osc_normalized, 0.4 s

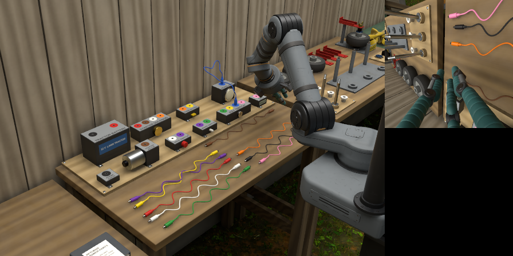R 553 -306 94, 5 -69 -73, -71 48 -51, 21. Base. Camera -401 1159 937, 61 -61 -50, -70 -71 1

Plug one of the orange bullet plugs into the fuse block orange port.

[-0.114, -0.106, -0.201, -0.319, 0.284, 0.279, 0.67, 0.000, 0.000, 0.000]
